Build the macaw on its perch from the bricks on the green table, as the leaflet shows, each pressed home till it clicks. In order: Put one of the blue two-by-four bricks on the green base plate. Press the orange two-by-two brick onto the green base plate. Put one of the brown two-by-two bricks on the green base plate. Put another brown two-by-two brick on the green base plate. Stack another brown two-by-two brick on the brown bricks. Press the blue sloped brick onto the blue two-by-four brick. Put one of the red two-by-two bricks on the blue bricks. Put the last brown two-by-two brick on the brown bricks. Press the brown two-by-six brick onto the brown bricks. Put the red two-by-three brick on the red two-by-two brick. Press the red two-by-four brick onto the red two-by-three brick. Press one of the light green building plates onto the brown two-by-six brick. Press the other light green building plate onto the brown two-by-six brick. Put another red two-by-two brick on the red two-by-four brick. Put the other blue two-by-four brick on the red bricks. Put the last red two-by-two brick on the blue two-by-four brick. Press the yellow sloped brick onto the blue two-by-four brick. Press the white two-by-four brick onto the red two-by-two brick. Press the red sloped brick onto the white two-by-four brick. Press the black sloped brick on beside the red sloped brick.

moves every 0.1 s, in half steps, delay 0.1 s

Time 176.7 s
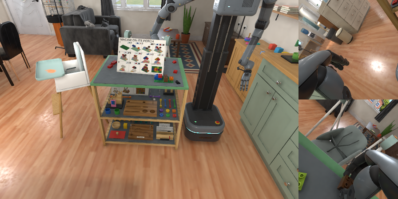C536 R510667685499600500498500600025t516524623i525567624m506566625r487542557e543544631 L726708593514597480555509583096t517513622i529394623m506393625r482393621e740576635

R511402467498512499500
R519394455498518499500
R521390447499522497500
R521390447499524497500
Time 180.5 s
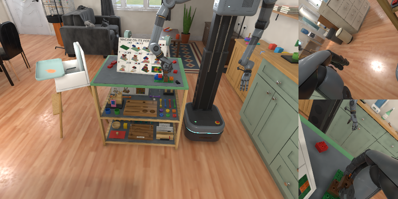C536 R537658573500600501600500495025t517524623i525567624m506566625r486543557e536537608 L726708593514597480555509583096t517513622i529394623m506393625r482393621e740576635

R503518511500494500500
R504524509
R501526506500498500500
R497522501
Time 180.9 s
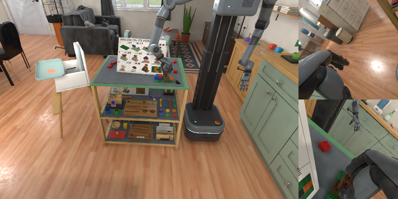C536 R537662575500600501600500498025t517524623i525567624m506566625r486543557e537540607 L726708593514597480555509583096t517513622i529394623m506393625r482393621e740576635

R496516500
R503506495
R510502495
R504502500
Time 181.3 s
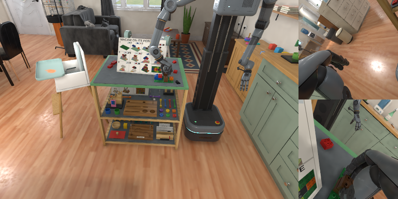C536 R537665575500600500600500498025t517525623i525567624m506566625r486543557e539543607 L726708593514597480555509583096t517513622i529394623m506393625r482393621e740576635

R496502507
R492502509
R491500506
R496502502
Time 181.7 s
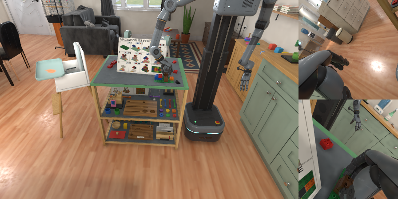C536 R538665575500600500600500499025t517525623i525567624m506566625r486543557e539543607 L726708593514597480555509583096t517513622i529394623m506393625r482393621e740576636

R503504495
R504502490
hold
R504502498
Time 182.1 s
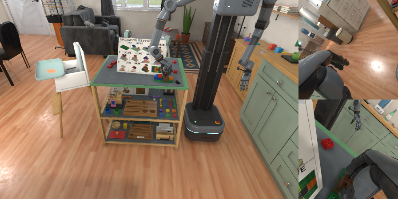C536 R537665575500600501600500498025t517524623i525567624m506566625r486543557e539543607 L726708593514597480555509583096t517513622i529394623m506393625r482393621e740576635

R504502505t502530490
hold
R502506501
R503512499
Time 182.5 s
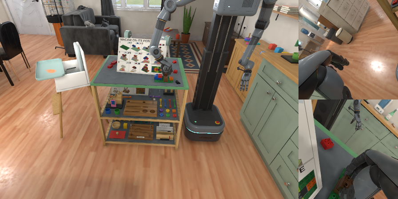C536 R537665575500600500600500498025t517524623i525567624m506566625r486543557e539543607 L726708593514597480555509583096t517513622i529394623m506393625r482393621e740576635

R503516499
R503518499
R503516499
hold
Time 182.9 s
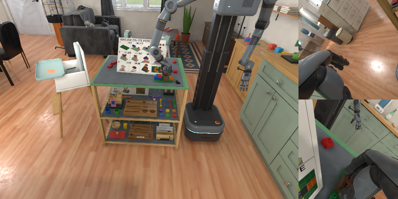C536 R537666575500600500600500498025t517524623i525566624m506566624r486543557e539545606 L726708593514597480555509583096t517513622i529394623m506393625r482393621e740576635

hold
R500508500
R503502499
R503502499
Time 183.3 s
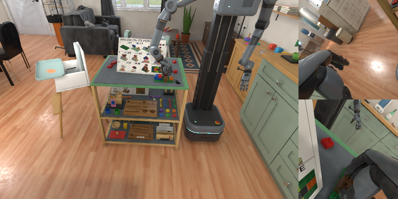C536 R537666575499600500600501498025t517524623i525566624m506566624r486543557e539544607 L726708593514597480555509583096t517513622i529394623m506393625r482393621e740576635

hold
hold
Rt502524493i499489497m500489496
Rt501508498i500496499m500496498
